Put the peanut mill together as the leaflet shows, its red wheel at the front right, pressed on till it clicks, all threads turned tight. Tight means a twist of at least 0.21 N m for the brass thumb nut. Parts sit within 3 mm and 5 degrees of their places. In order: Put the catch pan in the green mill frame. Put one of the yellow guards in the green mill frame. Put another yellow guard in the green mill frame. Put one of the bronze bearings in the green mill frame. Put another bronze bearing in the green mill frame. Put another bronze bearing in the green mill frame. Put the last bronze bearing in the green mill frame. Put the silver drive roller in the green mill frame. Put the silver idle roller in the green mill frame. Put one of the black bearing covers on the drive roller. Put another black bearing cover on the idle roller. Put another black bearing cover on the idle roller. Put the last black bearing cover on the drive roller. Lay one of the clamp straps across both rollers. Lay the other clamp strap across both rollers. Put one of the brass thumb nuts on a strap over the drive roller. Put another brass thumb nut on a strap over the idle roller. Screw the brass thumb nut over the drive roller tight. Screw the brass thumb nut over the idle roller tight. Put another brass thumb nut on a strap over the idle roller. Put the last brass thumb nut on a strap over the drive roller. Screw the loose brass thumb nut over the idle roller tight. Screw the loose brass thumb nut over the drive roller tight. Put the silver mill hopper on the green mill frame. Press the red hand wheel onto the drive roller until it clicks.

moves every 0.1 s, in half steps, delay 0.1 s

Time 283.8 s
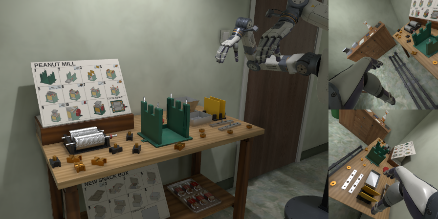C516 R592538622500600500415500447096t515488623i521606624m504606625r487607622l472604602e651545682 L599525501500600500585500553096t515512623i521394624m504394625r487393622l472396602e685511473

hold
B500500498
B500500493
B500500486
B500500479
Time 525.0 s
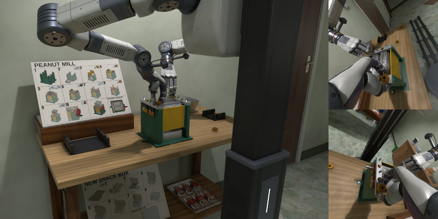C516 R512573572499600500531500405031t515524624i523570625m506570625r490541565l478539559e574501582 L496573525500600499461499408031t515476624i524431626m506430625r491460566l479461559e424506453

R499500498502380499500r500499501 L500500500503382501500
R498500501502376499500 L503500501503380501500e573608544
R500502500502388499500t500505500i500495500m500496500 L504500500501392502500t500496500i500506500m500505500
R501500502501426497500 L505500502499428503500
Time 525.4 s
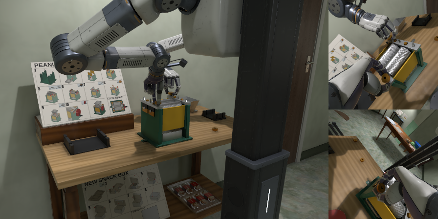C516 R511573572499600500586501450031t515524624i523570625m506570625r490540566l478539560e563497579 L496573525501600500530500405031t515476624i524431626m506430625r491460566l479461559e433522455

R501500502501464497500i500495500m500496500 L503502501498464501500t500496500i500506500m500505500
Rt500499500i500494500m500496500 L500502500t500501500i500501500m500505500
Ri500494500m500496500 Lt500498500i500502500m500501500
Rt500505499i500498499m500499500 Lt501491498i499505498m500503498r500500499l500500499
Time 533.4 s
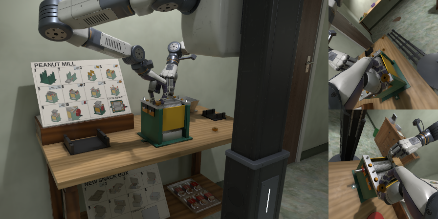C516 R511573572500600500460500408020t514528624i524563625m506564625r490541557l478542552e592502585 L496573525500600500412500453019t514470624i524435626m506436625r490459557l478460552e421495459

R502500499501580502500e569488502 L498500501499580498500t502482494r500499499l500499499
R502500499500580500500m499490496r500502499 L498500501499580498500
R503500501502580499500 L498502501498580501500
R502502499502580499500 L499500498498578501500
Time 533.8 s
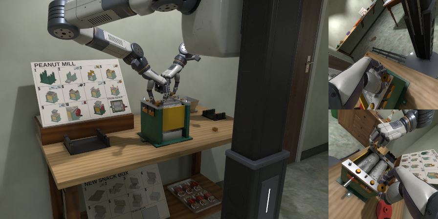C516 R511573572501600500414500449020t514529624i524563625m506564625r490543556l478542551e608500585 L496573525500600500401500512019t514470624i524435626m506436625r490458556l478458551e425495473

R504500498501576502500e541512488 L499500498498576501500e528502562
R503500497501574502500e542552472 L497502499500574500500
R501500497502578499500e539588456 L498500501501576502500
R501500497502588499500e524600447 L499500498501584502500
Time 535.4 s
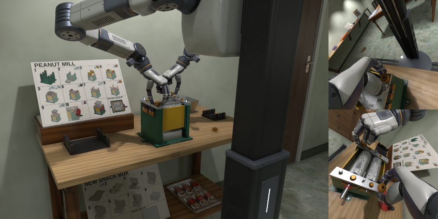C516 R512573572501600501413501451031t514524624i524569626m506570626r490540559l478541554e608500585 L496573525500600499401500514032t515477624i524430626m507430626r490459563l479461557e425495473

R500498500498420501500r500501505l501497504 L499500498502422499500l500500502
R499500498500416500500l501498503 L499500498500420500500r500500502
R497502499500414500500r500501503l501499503e428504500 L501500497500418500500
R498500501500414500500r500500502 L502498499500418500500e495532436
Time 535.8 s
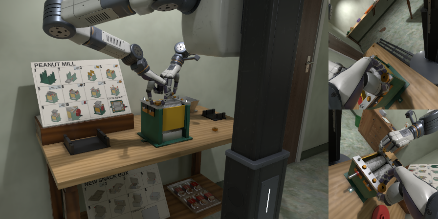C516 R512573572500600500454500411031t515524624i524569626m506570625r490541564l479539558e597502585 L495573525499600500408499460032t515477624i524430626m507430626r490459566l478461559e421493463

R499500503500414500500l500500502 L504500498501418497500e509576417
R498500501502412499500l500500501 L501502497500416500500e521594416
R499500498502406499500r500499501 L499500498501410502500
R500500500502400499500 L498500501501402502500
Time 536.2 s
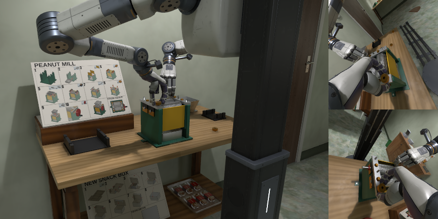C516 R511573572499600500513500401031t515524624i524569626m507570625r490541565l479539560e580501584 L496573524500600499445499417032t515477624i524430626m507430626r490459566l478461559e424508448

R501502502502394499500e412486480 L499502503501394502500
R499502503504386498500 L499500503501386502500
R499500503504378498500 L501500502501382502500
R500500500502374499500i500498500e439474481 L500500500501378502500t500498500i500502500m500502500e591608542
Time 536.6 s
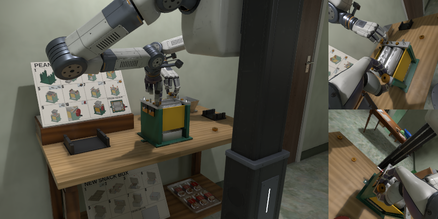C516 R511573572499600500571500430031t515524624i524569626m507570625r490540566l479539560e568499581 L496573525501600500507500400032t515477624i524430626m507430626r490459566l478461559e432522445

R500500500502400499500t500504500i500494500m500496500 L502500499499402503500t500494500i500506500m500506500
R501500502502442499500 L502500499499442503500i500506500
R501500502502476499500t500504500i500494499m500496500 L502502499498476501500t500498500i500506500m500506500
Rt500499500i500494500m500496500 L500504500498492501500t501500500i500507500m500506500
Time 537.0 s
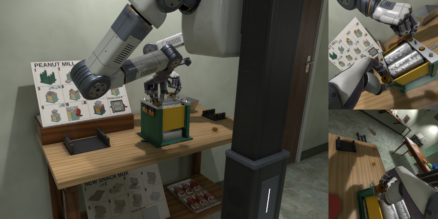C516 R511573572500600499598500481025t515526624i524564626m507566625r490540566l479539560e560495578 L496573525501600501559501419024t514473625i524435626m507435626r490459566l478461559e446538451

Ri499499500m500496501 Lt502497499i500502499m500501499
Rm500496501 Lt502488497i499504498m499503498r500500499l501500499
Rt500502500i499496499m500500499 Lt503481495i498506497m499506497r500500497l501500497
R498502501500512500500t501510498i499492498m500497498r500500499l500500499 L500502500498512501500t503479494i498509497m499509496
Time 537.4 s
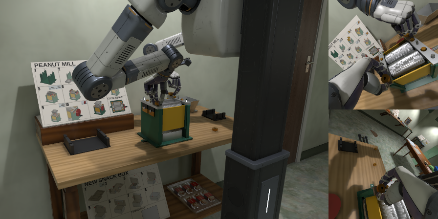C516 R512573572500600500598500482024t515524624i524564626m507563626r490540566l479539560e560495578 L496573525500600501561500420021t513473624i524436625m506436625r491459565l479461559e447539452

R498502501500552500500t501515497i499490498m499495497r500500497l501500497 L498502501498552501500i499510497r499500497
R498502501500594500500e530520508 L498502501500592500500t504482495r499500497l500500498e418420465
R501502502500620500500t502512497i498491497m500494498r500500497l501501497 L498500501500614500500i499510497m500507497l500500498
R501502502500624500500t503513497i498490497r500500497l501501497 L500500500499618498500t502481494r500500497l500499498
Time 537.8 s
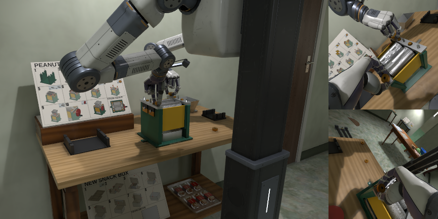C516 R511573572500600501582500443021t514527624i524563626m506563625r490540563l479539557e562498579 L496573525500600500523500403020t515472624i524436625m506437625r490460561l479460555e439532449

R501502502498618501500t503515496i498489496m500494498e580518521 L500502500499614498500
R501500502499610503500t504518495i498488496m499493497r500500497l500500498 L499502498499608498500r500499497l500499498
R501500502501602502500l500500498 L499500498501600497500
R503502501500592500500r500501497l500500498e588508515 L499500498501590497500e471422548
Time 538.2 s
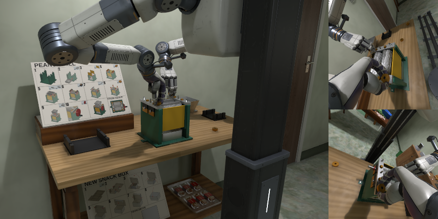C516 R511573572500600500507500400020t514527624i524562626m506562625r490540559l479540554e581502583 L496573525499600500442499419020t514471624i524436625m506437625r490459558l478459553e424508449

R503500501500586500500l500501498 L499502498499584498500t501483495i498511497m500508497r500499498l500499498
R503500501501586502500 L498502501498582501500
R503500501501586502500r499501499l500501499e585498503 L498502501498582501500
R504500500501586502500 L497500499500584500500r500498499
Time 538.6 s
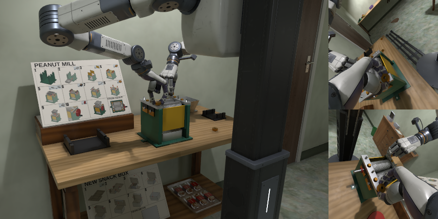C516 R511573572501600500456500410020t514527624i524562626m506562625r490541557l479541552e593503585 L496573525499600500410499456020t514471624i524435626m506436625r490458556l478458551e422499458

R504502500501584502500 L497500499499584498500
R504502500501582502500i498487496r500501499l500501499e562480501 L498502501497582499500e518502564
R504502500500582500500 L500500500498580501500
R504502498500580500500e542492496 L499500498498580501500
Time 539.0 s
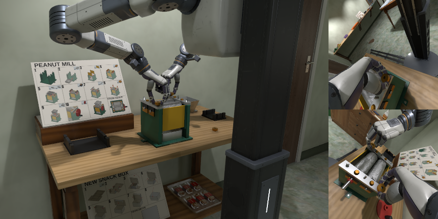C516 R511573572500600500411500455020t514528624i525563626m506563625r490542556l478542551e609499585 L496573525500600500402500518020t514470624i524435626m506436625r490457556l478458551e426498473

R503502497500576500500e544534480 L497502499498576501500
R504502494502574499500e541572464 L497502499499574503500
R502500495502582499500e535600447 L497500499501582502500
R503500497502592499500t506517495i497486495m500493498r500501500 L497500499501590502500
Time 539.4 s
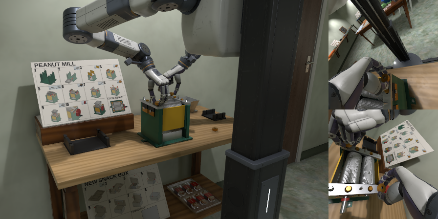C516 R511573572500600499400500500020t513528624i525563626m506563625r490542556l478542551e615506582 L496573525500600500420500560020t513470624i524435626m506436625r490457556l478458551e430499482

R503500497503590501500t504510498i498492498m500495499 L497500499500586500500t501490497i499507498m500505498
R501500497503562501500t501502500i500498500m500499500r500499500 L498500501499558503500t500498500i500501500m500501500
R501500497502516499500t499498500i500501500m500501500r500499500 L497500499499516503500t500502500i500498500m500498500e509494516
R501502497503460497500t499496500i500503500m500504500 L497500499501462502500t500503500i500496500m500496500
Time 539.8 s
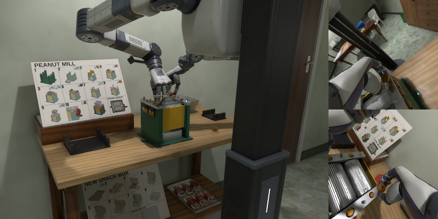C516 R512573572499600499412499547022t513527624i525565627m506565626r490542556l478542551e616521573 L496573525500600500456500590023t513472624i524434626m506435626r490457556l478458551e437498494

R501502497503420497500t500495500i500508499m500505499r500500501l500499501 L497502499500424500500t501504500i500496500m500496500
R501500497502410499500t501497500i499506498m500505499r500499502e498424545 L497502499500412500500t501503500e458504431
R499498498501416502500m501504499r500499506l501498505e479406551 L499500498500418500500
R501500502501422502500i499500500m501501500r500499505l501499504e464408547 L500498500502424499500
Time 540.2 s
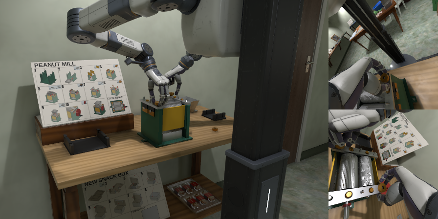C516 R512573571500600500400500495033t514523624i524572625m506571625r490541559l478541553e615507581 L496573525499600500417500556030t514476624i524430626m506431626r490457556l478458551e430498483

R502500505500424500500t501500500l501499506 L502500499502426499500
R500500504500422500500i500498500r500500502l500499504 L500500500500426500500i500499500r500502504l500501503
R497498499500420500500r500500502l500499504 L500500500499426498500t501500500r500501503
R497498499500418500500i500499500r500500502l500500502 L500500500502422499500r500502507l501502506e476490438
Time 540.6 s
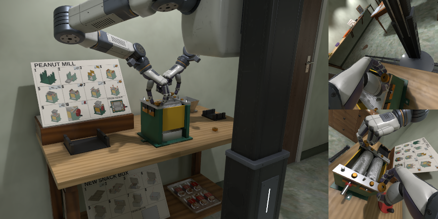C516 R512573572500600501417500445032t515523624i524570625m507570625r490541563l478539559e608501585 L496573525500600499400500508031t514476624i524430626m506431626r490458558l478459553e425498470

R499500498500414500500r500500502 L499500498502418499500r500501504l501501503
R500500500500412500500r500500502e426506501 L499498498502416499500i500501500m501500500r500500504l500500503
R500500500500408500500 L503500497500414500500r500500502l500500502e495528430
R498500501500408500500 L505500498500412500500r500500502e510570416
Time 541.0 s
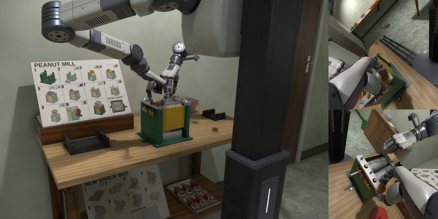C516 R512573572499600500462500407032t515523624i524570625m507570625r490541566l479539560e594502585 L496573525499600500412499452030t514476624i524430626m506431626r490459563l478460557e422498459

R498502501499406498500 L501502497500410500500r500500502e525592414
R498500501501402497500 L497500499500406500500r500500502l500500501
R500502500502400499500 L498500501500402500500r500501501
R500502500502392499500e414484480 L501500502501394502500r500501501
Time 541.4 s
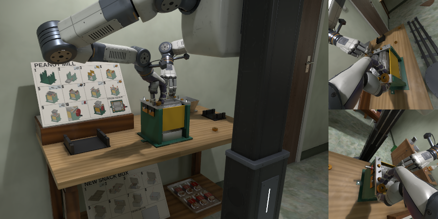C516 R511573572499600499528499404032t515523624i524570625m507570625r490541566l479539560e577502583 L496573524501600499458499409030t514476624i524430626m507431626r490459566l478460559e427515445

R501502502504384498500 L501500502501386502500
R499500503504378498500e427474478 L501500502501382502500l501501501
R500500500502376499500 L500500500501380502500
R501500502502396499500t500504500i500495500m500496501 L502500499499398503500t501496501i500507500m500506500
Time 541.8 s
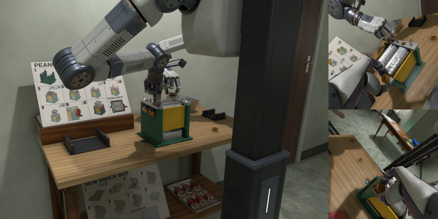C516 R511573572499600499589500454032t515523624i524570625m506570625r490541566l479539560e562498579 L496573525501600500535500406030t514476624i524430626m507431626r490460566l479461560e442534446

R501500502502436499500 L502502499499436503500
R502500504504474498500t500504500i500494500m500495500 L502502499497472503500t500495500i499507499m500506499
R499502503502492499500t500499500i500494500m500494500 Lt500501499i499505499m500501499
R498502501i500496500m500495500 Lt501491498i499505499m499504499r500500499l500500499
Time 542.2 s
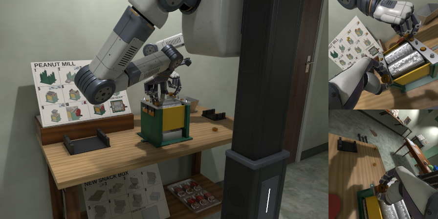C516 R512573572500600500598500482024t514526624i524564626m507565625r490541566l479539560e560496578 L496573525500600500561500420023t514474625i524436626m507435625r490460566l479461560e450542449

Rt501502500i500498500m500499500 Lt502484496i499508498m499507498r500500497l500500497
Rt501509498i499495498m500497498r500500499l500500499 Lt502478494i498510497m499509497l501500497
R498500501501508502500t502516496i498492497m499494496r500500497l501500497 L500502500500508500500t502480494i498511496m500509496r500500497
R498502501501548502500t502519495i498490497m499491496e511504504 L498502501500546500500m500510496r500500497l501499497e451460483
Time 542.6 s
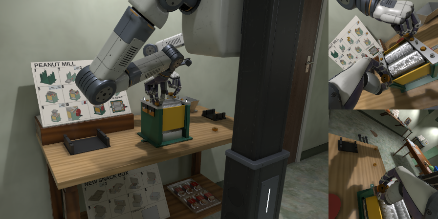C516 R512573572500600500598500482022t515527624i524563626m506564625r490541565l478539559e560496578 L496573525500600500560500420020t515472624i524437626m506436626r490460564l479461557e450542450

R500500500500592500500i498490497r500500497 L497502499500590500500
R500500500500618500500r500500497l501500498 L497502499500614500500r500500497l500500498
R500500500500624500500i498489496l500500498e566522521 L497502499499618498500t501480494r500500497l500500498
R500500500498618501500r500500497l500500498 L497502499499616498500
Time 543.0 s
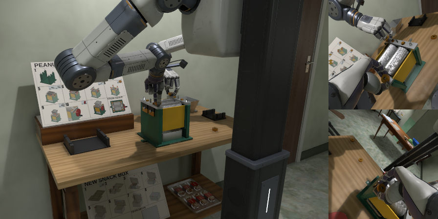C516 R512573572500600501561501421020t515528624i524563626m506563625r490540561l479539556e568500581 L496573525499600500494500400020t516472624i524437625m506437625r491460560l479461554e433525444

R501500502498610501500t502517495l500500498 L497502499499608498500r500499497l500499498
R501500502500604500500r500501497l500501498e590510519 L497502499499600498500
R501500502500596500500 L497502499499592498500e465422549
R501500502501590502500r499501498l500501498 L496502500499588498500t500481494r499499499l500499499
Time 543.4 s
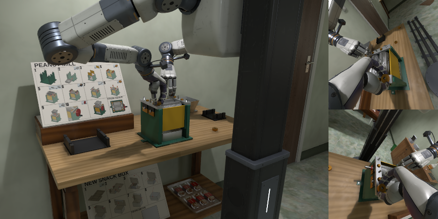C516 R512573572501600500501500400020t514528624i524563625m506564625r491541558l479540553e581502583 L496573525499600500437499422020t516472624i524437625m506436625r491459557l479460552e426512447

R501500502501590502500 L496502500499588498500
R501500502501590502500e588496504 L496502500500588500500
R501500502501590502500r500501499l500501499 L496502502500588500500i498512497r500498499
R503500501501588502500 L496502502499586498500
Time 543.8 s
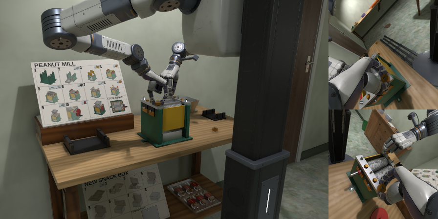C516 R511573572500600500436500423020t514528624i524563625m506564625r490542557l478541552e601502585 L496573525499600500402499479020t515471624i524436626m506436625r490458556l478459551e423502462

R503500501501586502500 L496500502499584498500e518498569
R503500501500582500500 L496502502500580500500
R502500499500578500500e541498494 L498502501498578501500
R504500498500574500500e541536479 L498502501498576501500
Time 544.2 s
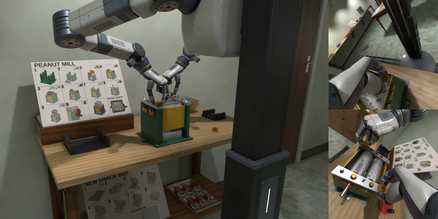C516 R511573572501600499404500471020t514529624i524563625m505564625r490542556l478542551e611500584 L496573525501600500406500533020t515471624i524437626m506435626r490457556l478459551e427502474

R503500497502574499500e542576461 L498502501499576503500
R501500497502584499500e533602446 L498502501501584502500
R502500499503596501500 L499502503501592502500
R502500499503584501500t502508498i499494498m500495498 L499500503501582502500t500491498i499506498m500506498
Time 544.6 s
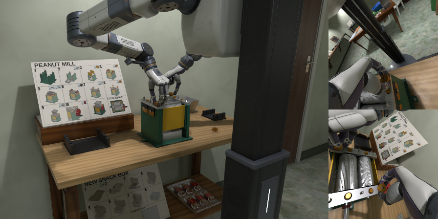C516 R511574572500600499404500528020t513529624i524563625m505565625r490542556l478542551e617517575 L496573525501600501439500579020t514471624i524437626m506435626r490457556l478459551e434501488

R502498499503554501500t500499500i500499500m500499500 L499500503499552503500t501500500i500500501m500501500
R502500499502504499500t500498500i500502500m500502500 L498502501498504501500t500502500i500498500m500498500
R502500499502450499500t500496500i500504500m500504500 L498502501498454501500t500504500i500496500m500496500e480500470
R502502499503416497500t500496500 L498502501500420500500t500505500i499493499m500495500r500501502l500501502
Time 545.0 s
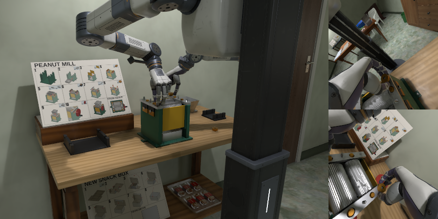C516 R512574572500600499407500536025t513527624i524566626m505568626r490542556l478542551e617519574 L496573525500600500445500584025t515473624i524434626m507432626r490457556l478459551e436501490

R499500498502410499500t500498500e491416548 L500500500500416500500t500503500i499493499m500496499r500503503l501503503
R500500500500416500500t500499500i500502500r500499501l500499501e473406552 L499500498500422500500r500501505l500502505
R502498504501422502500t501500501r500497503l500500503e463410545 L499500498500426500500i500500499m500500499r500501503
R502500505503422501500m501501500r500499506l500499504 L500500500502426499500i500502500m500501500r500500502l500500502
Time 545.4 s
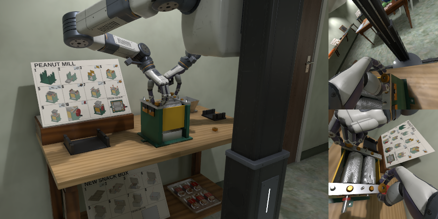C516 R512574572501600499401500486030t513524624i524569626m505569625r490541557l478541552e615506581 L496573525500600499412500548033t514476624i523428625m507429625r490459560l478461555e430502480

R501500502502420499500t502500501r500499505l501497504 L500500500502426499500r500500502l501500502
R500500500500420500500t501500500l501498504 L499500498502428499500r500500502e476494438
R497498499498416501500r500500502l501499504 L499500498500422500500r500500502
R498500501500410500500r500500502 L499500498500414500500r500500502l500500502
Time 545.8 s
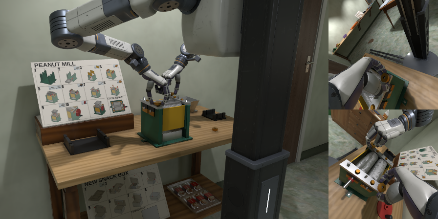C516 R512573572500600501422500437031t515524625i524569626m506570625r490540562l479539557e607501585 L496573525500600500400500498032t514477624i523430625m507430625r490459563l479461557e425502468

R497500499500404500500r500500502e417506500 L501500497500408500500r500500502e488510431
R497500499500400500500r500500502 L503500497502406499500r500500502e505544419
R499500498499400498500r500500502 L504500498502404499500l500500501e523578411
R500500500502398499500 L501500497500402500500r500501501
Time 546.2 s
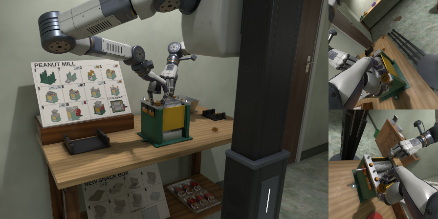C516 R511573572499600500477499403031t515524625i524569626m506570625r490540565l479539559e592502585 L496573525500600500420500440032t514477624i523430625m507430625r490459565l479461559e423504454

R501502502502394499500 L500500500500398500500
R501502502504390498500i500501500e406486481 L499500503501394502500
R501502502504384498500 L499500503501386502500
R500500500504378498500e420474479 L499500503501380502500
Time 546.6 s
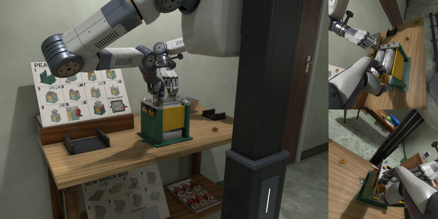C516 R511573572499600500548500413031t514524625i524570626m506570625r490540566l479539559e574501582 L496573525501600499478500402032t514477624i523430625m507430625r490460566l478461560e430520442

R500500500501374497500 L501500502501378502500
R500500500501386497500t500506500i500494500m500496500 L502500499499388503500t501495500i500505500m500505500
R501502502502426499500 L502500499499426503500
R502500504503464501500t500506500i500494500m500495500 L502502499497462503500t500495500i500505500m500505500
